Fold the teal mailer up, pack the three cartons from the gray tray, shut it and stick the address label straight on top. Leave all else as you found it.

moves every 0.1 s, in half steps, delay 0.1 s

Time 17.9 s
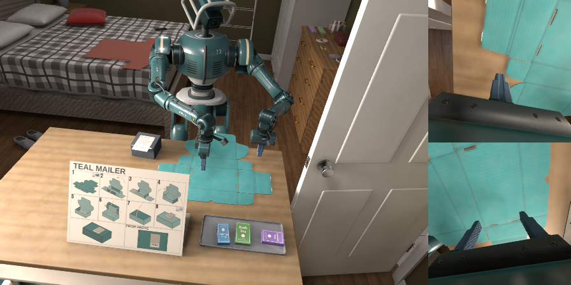C538 R506720499500600500493500400084e450662550 L571723519500600500400500507000e606684585

R499534502 L496538494
R497562501 L491568489
R497582501 L490586486
R497584503 L491576490500502500500
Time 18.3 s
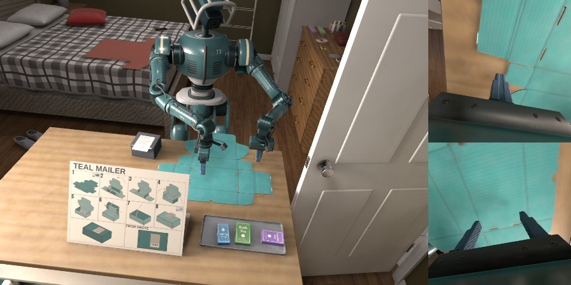C538 R505729499500600500493500400084e451665550 L570733518500600500400500507000e604686585

R497572503 L495548496
R497550501 L496524501
R500534500 L497514501
R500522500 L498508499
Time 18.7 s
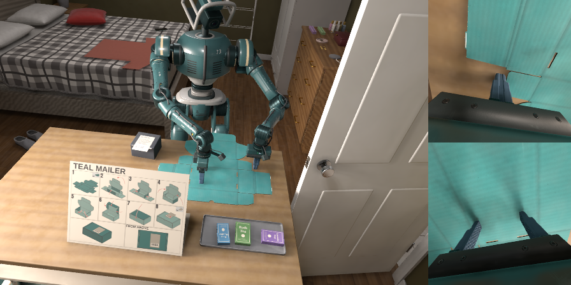C538 R505741500500600500493500400084e454672553 L569741517500600500400500508000e601690585

R500526500
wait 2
R500528500 L498506499
R500532500 L496504499
L494504500
R500536500 L492504499
